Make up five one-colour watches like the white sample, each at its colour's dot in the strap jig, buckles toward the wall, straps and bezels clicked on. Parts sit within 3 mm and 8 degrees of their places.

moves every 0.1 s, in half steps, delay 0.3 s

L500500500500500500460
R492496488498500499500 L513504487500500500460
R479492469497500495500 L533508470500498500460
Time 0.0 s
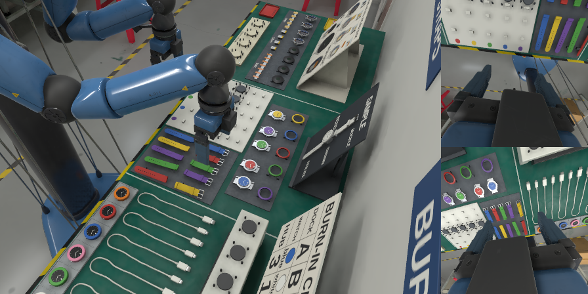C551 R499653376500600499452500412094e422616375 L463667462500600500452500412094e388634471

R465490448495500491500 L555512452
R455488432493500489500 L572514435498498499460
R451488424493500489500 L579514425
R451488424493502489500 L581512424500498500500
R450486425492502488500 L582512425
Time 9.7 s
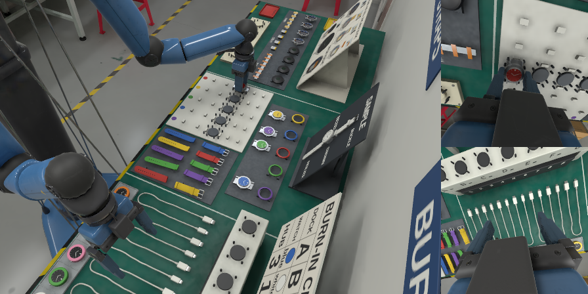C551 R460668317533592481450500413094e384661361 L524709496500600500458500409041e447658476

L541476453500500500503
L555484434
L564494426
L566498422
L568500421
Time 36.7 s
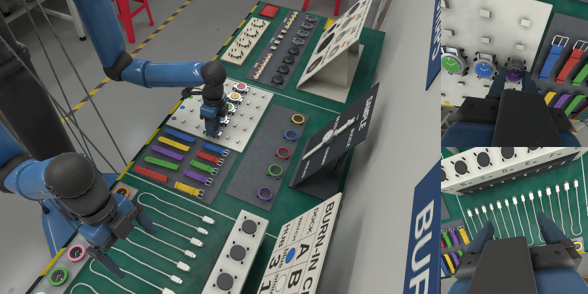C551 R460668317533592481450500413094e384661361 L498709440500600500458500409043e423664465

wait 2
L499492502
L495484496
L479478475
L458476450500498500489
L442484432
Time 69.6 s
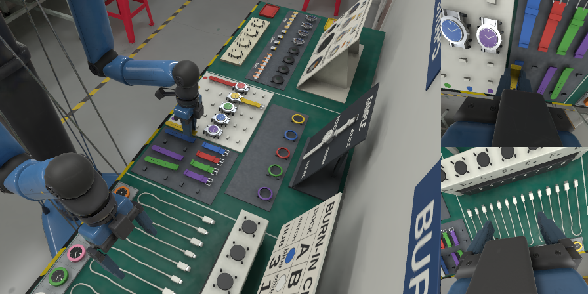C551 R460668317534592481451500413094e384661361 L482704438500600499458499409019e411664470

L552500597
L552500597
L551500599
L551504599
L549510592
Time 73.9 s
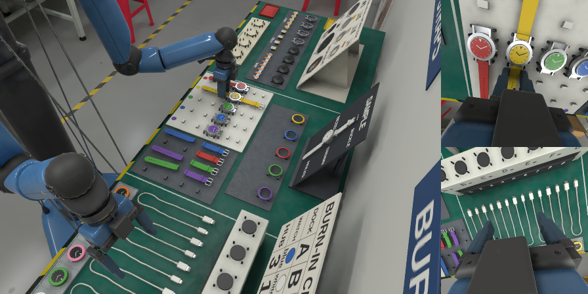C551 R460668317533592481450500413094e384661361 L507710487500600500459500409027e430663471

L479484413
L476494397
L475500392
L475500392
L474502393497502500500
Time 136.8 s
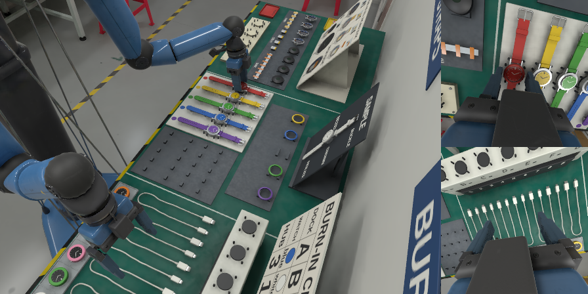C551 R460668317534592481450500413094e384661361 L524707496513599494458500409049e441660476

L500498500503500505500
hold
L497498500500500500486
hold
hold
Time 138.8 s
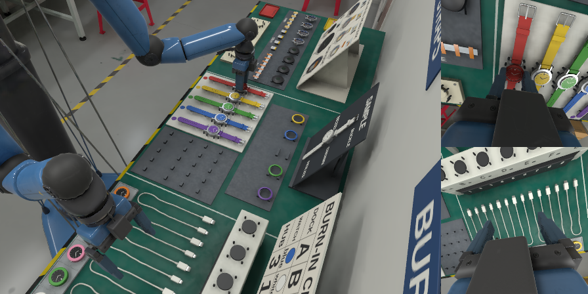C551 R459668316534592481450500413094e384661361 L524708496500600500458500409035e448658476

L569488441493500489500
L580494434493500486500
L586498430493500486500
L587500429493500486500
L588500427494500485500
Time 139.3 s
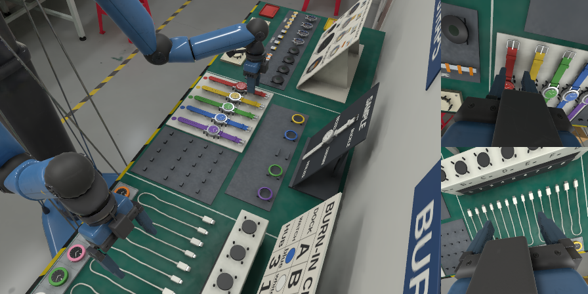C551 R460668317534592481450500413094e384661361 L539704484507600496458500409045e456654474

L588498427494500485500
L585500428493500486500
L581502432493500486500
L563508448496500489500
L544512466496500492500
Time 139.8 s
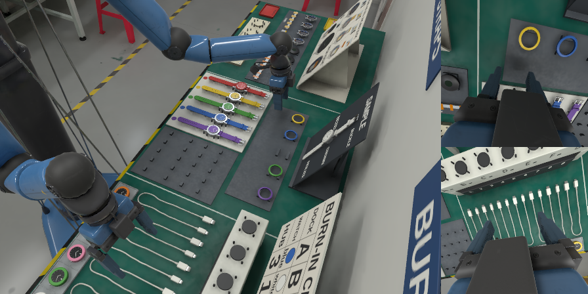C551 R460668317533592481450500413094e384661361 L563704465519598491458500409053e472644469

L521508484
hold
hold
hold
L500500500
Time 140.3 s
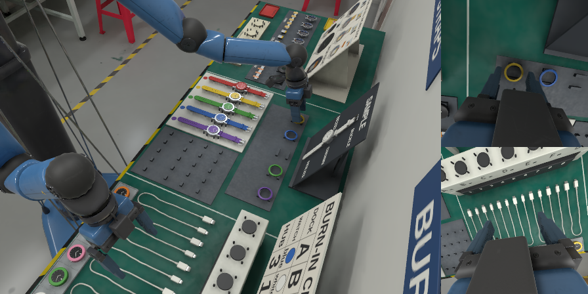C551 R460668317533592481450500413094e384661361 L573707456524596488458500409053e480636466

L500506500502500501500
L499516502503500505500
L499522502503500505500
L500520500502500504500
L501514498
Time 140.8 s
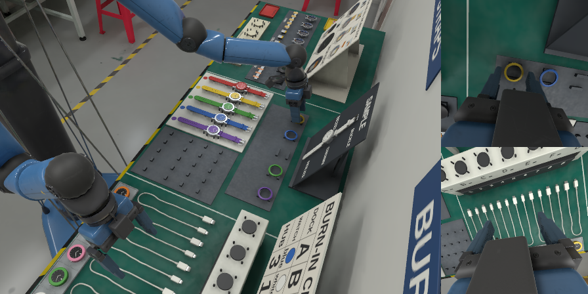C551 R460668317533592481450500413094e384661361 L573708456523597489458500409053e482635466

hold
hold
L499500502500500500460
L499500502500500500460
L500498500500500500460
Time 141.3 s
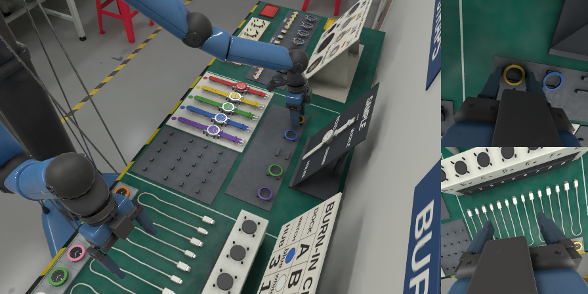C551 R460668317533592481450500413094e384661361 L574711456521597490458500409053e484631465

L500500500500500500460
L500500500500500500490
L500500500500500500490
L500500500500500500490
hold
hold
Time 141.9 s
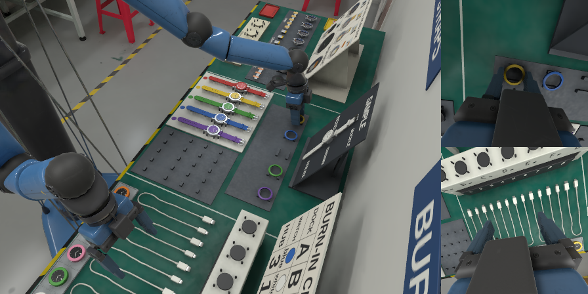C551 R460668317533592481450500413094e384661361 L574712456521597490458500409043e485631465

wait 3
L499482502
L495464503
L474462512
L447470524
L424480536
L409488542
L401494545
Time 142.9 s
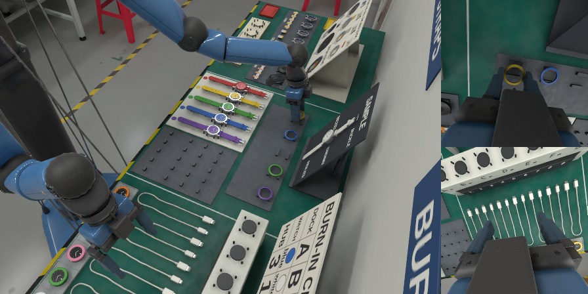C551 R460668317533592481450500413094e384661361 L570705458521597490458500409043e475641467

L399498547
L399502547
L399502547
L401506548
L402510547
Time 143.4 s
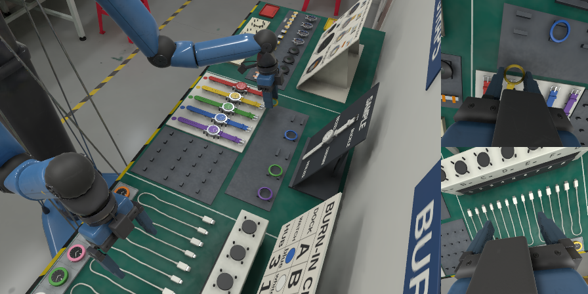C551 R460668317533592481451500413094e384661361 L544702470522597490458500409043e450657471

L421518536
L446524525
L471520513
hold
hold
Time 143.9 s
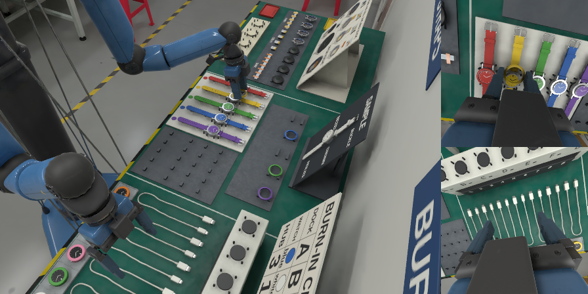C551 R460668317534592481450500413094e384661361 L520705481522597490458500409043e429663471

hold
L500502503
L500504503
L500506500
L500508500
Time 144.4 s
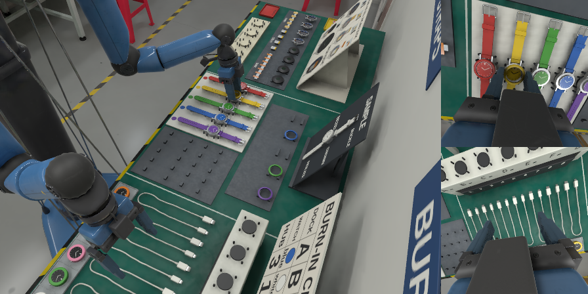C551 R460668317533592481450500413094e384661361 L518707482521597490458500409043e428663471

L500512500
L500514500
L499506502
L499500502500500500510
L500500500500500500506
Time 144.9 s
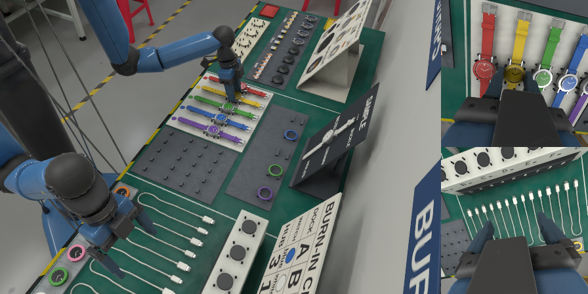C551 R460668317533592481451500413094e384661361 L518709482521597490458500409043e428663471

hold
hold
L500498500500500503500
L500492500505500512500
L500486500512500523500
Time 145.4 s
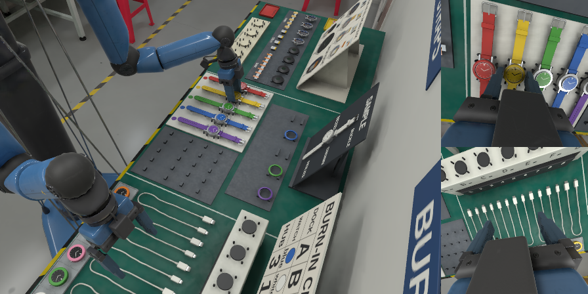C551 R460668317533592481450500413094e384661361 L518709482522597490458500409051e428663471

L501488498514500527500
L501494498511500527500
L500498500507500516500
L499498502503500505500
hold
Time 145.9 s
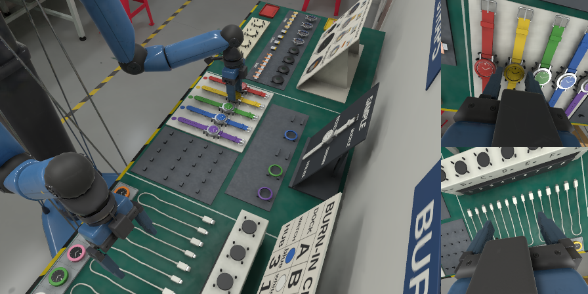C551 R460668317533592481450500413094e384661361 L518707482505600498458500409049e438661471

L498498499500500500486
hold
hold
hold
L500502500
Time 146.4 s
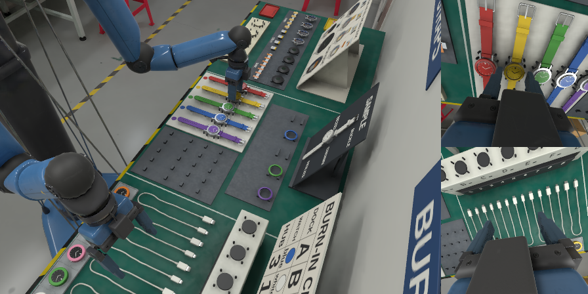C551 R460668317534592481450500413094e384661361 L518706482500600500458500409048e440661471

L499508502
L499514502
L500520500
L501528498
L501528498
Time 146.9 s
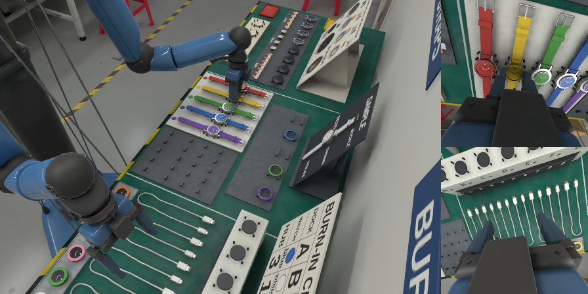C551 R460668317533592481450500413094e384661361 L518708482500600500458500409035e440661471

L500528500
hold
hold
L500506500
L504486495
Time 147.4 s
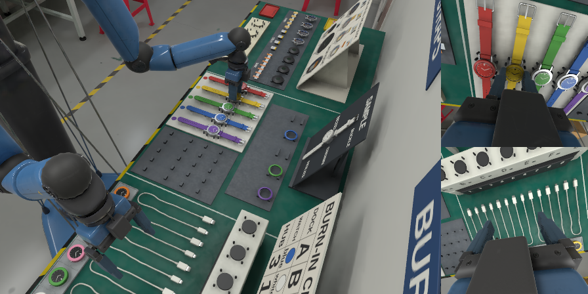C551 R459668316534592481451500413094e384661361 L518708482501600500458501409035e440661471

L513476469498500499500
L522478438497500495518
L527488413496500492500
L533494400496500492500
L535498397496500492500
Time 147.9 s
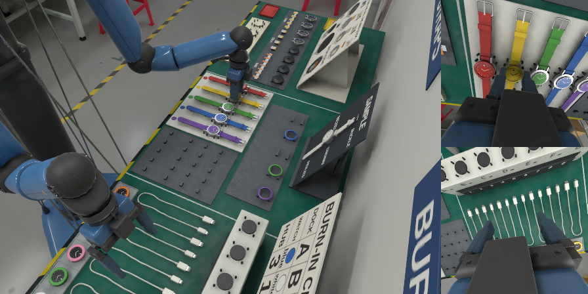C551 R460668317533592480450500413094e385661361 L520705477501600500458500409035e441660470

L538500397496500492500
L538500397495500493500
L537500395494500492500
L535498394495500491500
L534498396495500491500
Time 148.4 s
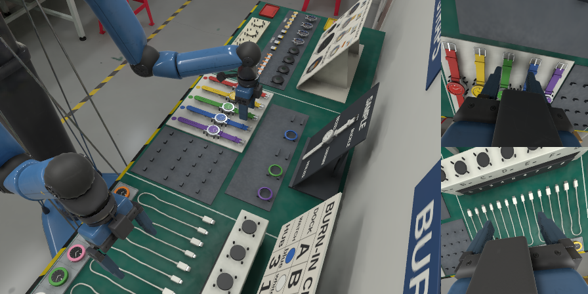C551 R460668317533592481450500413094e384661361 L530704450508600497458501409053e448658462

L535498397495500491500
L538500397496500492500
L538502397496500492500
L534504401495500491500
L527510423
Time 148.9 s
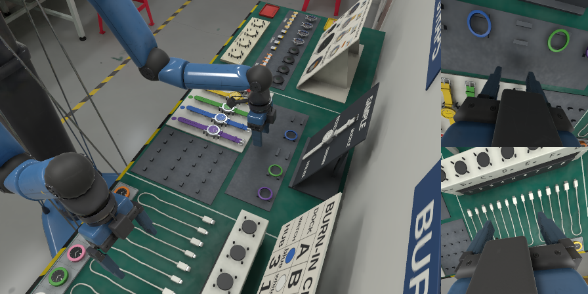C551 R460668317533592481450500413094e384661361 L540704421516598493458500409053e457652451

L518512450498500496500
L509508476
L502502494498500499500
hold
hold
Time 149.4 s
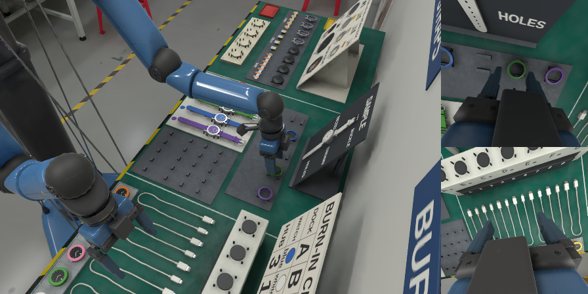C551 R460668316533592481450500413094e384661361 L547707400521597491458501409053e464645442

hold
hold
L499510502
L497520503
L499522502
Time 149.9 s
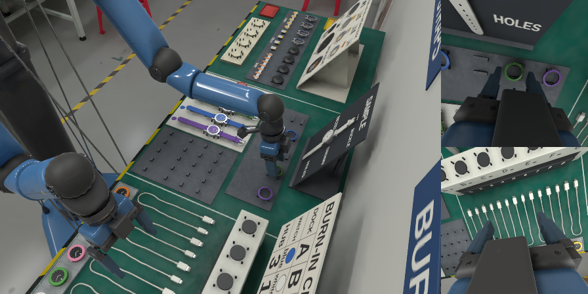C551 R460668317533592481450500413094e384661361 L547707400521597490458500409053e464645442

L501518498
L501510498
hold
hold
L500500500500500500460
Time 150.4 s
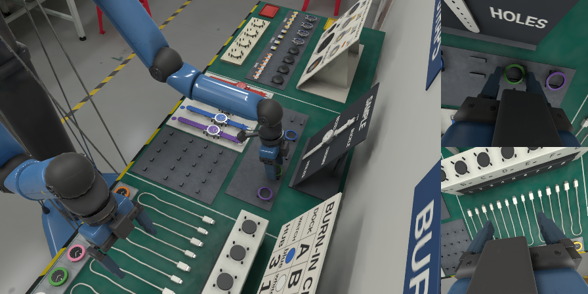C551 R460668317533592481450500413094e384661361 L547711400521597490458500409053e464645442

L500500500500500500460
L500498500498500499460
hold
L500500503500500500460
L502500504502500501490
L502500504503500500490
L502500504501500498490
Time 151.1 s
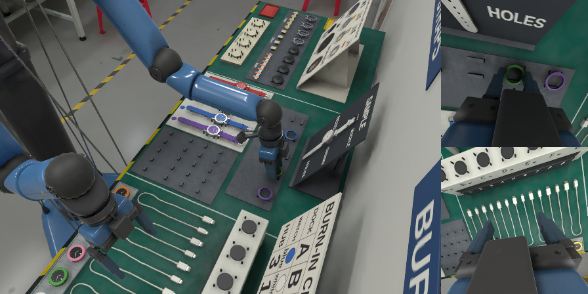C551 R460668316533592481450500413094e384661361 L547712400522597489458499409042e464645442

hold
hold
hold
hold
L502482504
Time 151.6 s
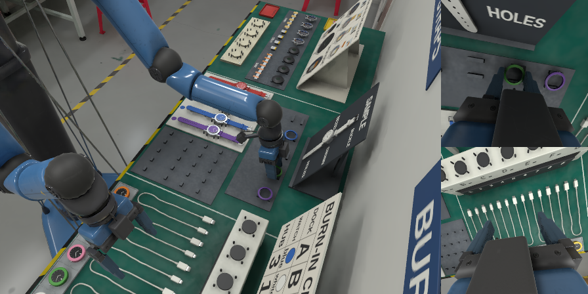C551 R460668316533592481450500413094e384661361 L547711400522597490458500409042e464645442

L500464510
L489458530
L472468552
L462480572
L456488583
L453496586
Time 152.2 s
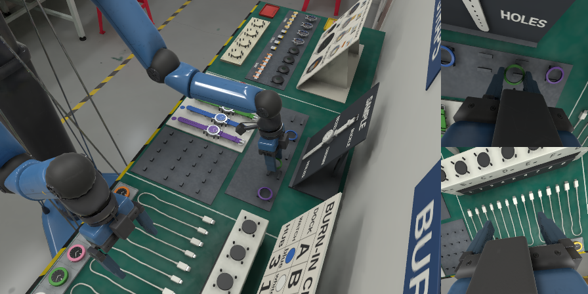C551 R460668317533592481451500413094e385661361 L545704406522597490458500409042e459649447

L455500587
L455502587
L455500587
L453500588
L453500588
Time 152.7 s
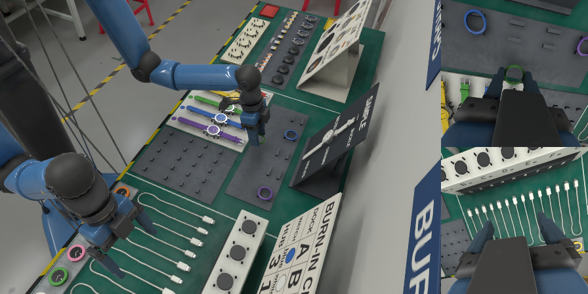C551 R460668317533592481451500413094e384661361 L532702429522597490458500409042e444659459

L455502587
L454502584
L453504586
L457510584
L466518563
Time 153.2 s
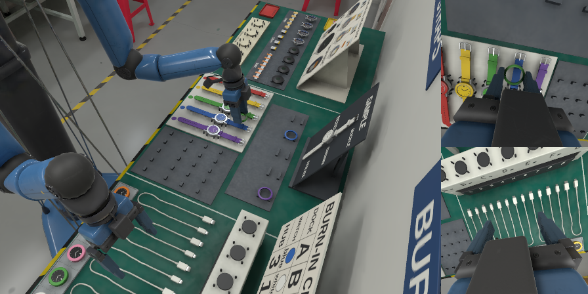C551 R460668317533592481451500413094e384661361 L519702453522597490458500409042e429663467

L479524542
L491516521
L498506506
hold
hold
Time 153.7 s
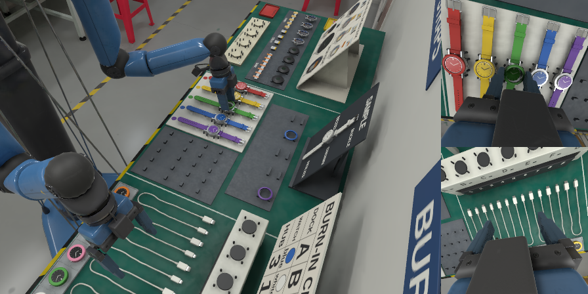C551 R460668317533592481450500413094e384661361 L511707468522597490458500409042e420664468

L500502500
L500504500
L500506500
L498508499
L498512499
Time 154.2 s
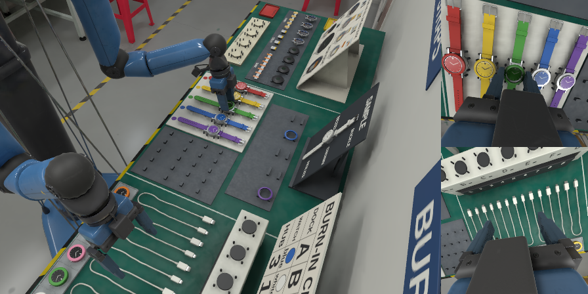C551 R460668317533592481450500413094e384661361 L511707468522597490458500409042e420664468

L500512500
L500506500
L500500500499500502510
L500500500499500502507
hold
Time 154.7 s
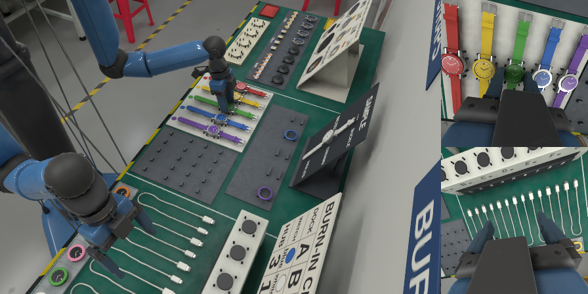C551 R460668317534592481450500413094e384661361 L511709468522597490458501409042e419664468

hold
hold
hold
L500498500502500501500
L500492500505500512500
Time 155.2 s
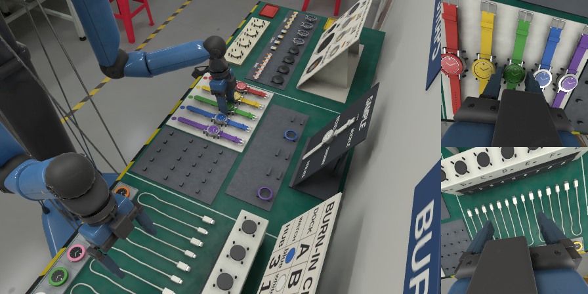C551 R460668317533592481450500413094e384661361 L511709468522597490458500409049e420664468

L500488500511500525500
L502490501513500529500
L503494500512500526500
L500496500507500516500
hold
hold
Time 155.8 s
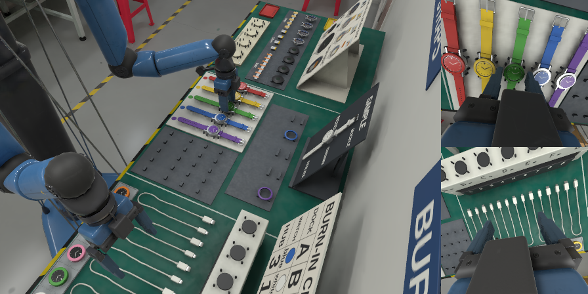C551 R460668317533592481450500413094e384661361 L511707468505600498458500409049e431663468

L498498499500500500486
L500500500
hold
hold
hold
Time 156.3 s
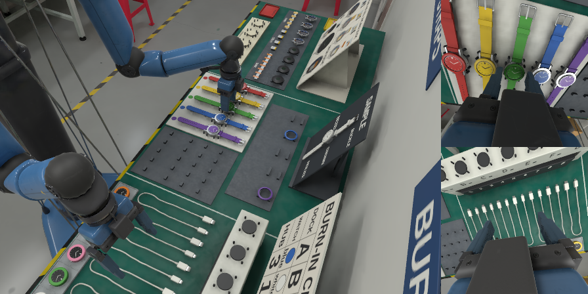C551 R460668317534592481450500413094e384661361 L511706468500600500458500409049e433662468

hold
hold
L500506500
L500516500
L500522500
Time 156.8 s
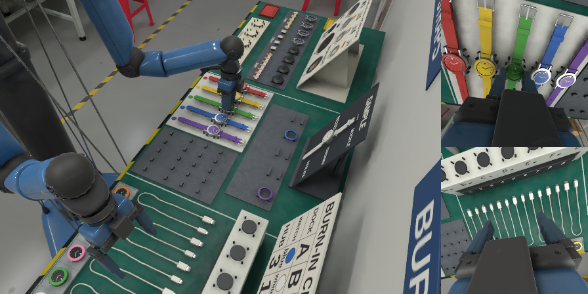C551 R460668317533592481450500413094e384661361 L511707468500600500458500409035e433662468

L500528500
L500528500
hold
hold
L500504500
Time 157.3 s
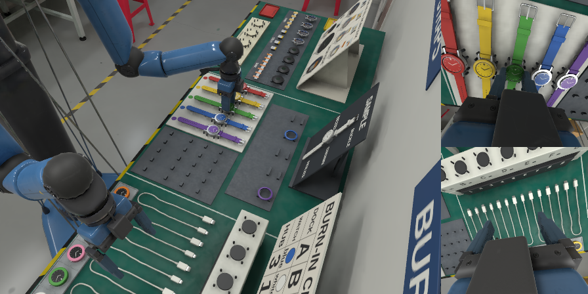C551 R459668316534592481451500413094e384661361 L511708468501600500458500409035e433662468

L505484497
L530476483500500497500
L554478466498500493518
L574488454495500491500
L587496447495500488500
